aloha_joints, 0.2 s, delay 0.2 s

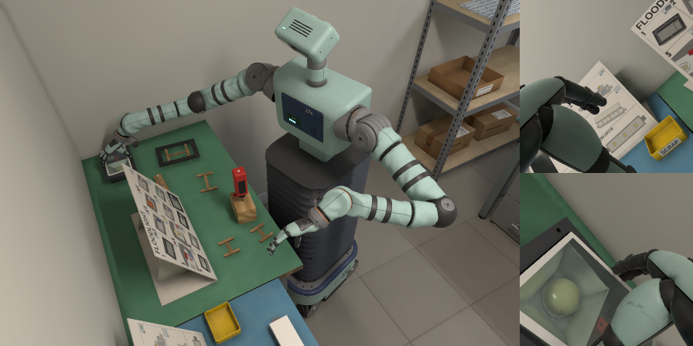R joints 36 53 -3 48 57 -61 17, 560 -623 52, -3 -11 -99, 93 -36 1, 81, tips 13 -14 101, 17 94 101, 3 94 103. L joints 14 73 -9 136 51 -59 64, 464 266 232, 43 -12 -89, -86 23 -45, 81, tips 13 10 103, 18 -89 104, 3 -89 105. Torso joints 268. Base. Camera 917 692 1165, -46 -53 -71, -72 69 -4
[0.242, 1.283, -0.159, 2.369, 0.885, -1.033, 1.121, 1.00, 0.013, 0.010, 0.103, 0.018, -0.089, 0.104, 0.003, -0.089, 0.105, 0.634, 0.921, -0.046, 0.831, 1.001, -1.060, 0.301, 1.00, 0.013, -0.014, 0.101, 0.017, 0.094, 0.101, 0.003, 0.094, 0.103, 0.268, 0.000, 0.000, 0.000]

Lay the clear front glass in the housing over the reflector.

[0.242, 1.283, -0.159, 2.368, 0.885, -1.033, 1.121, 1.00, 0.013, 0.010, 0.103, 0.018, -0.089, 0.104, 0.003, -0.089, 0.105, 0.631, 0.918, -0.043, 0.828, 1.004, -1.051, 0.296, 1.00, 0.012, -0.009, 0.102, 0.017, 0.090, 0.103, 0.003, 0.090, 0.104, 0.268, 0.000, 0.000, 0.000]
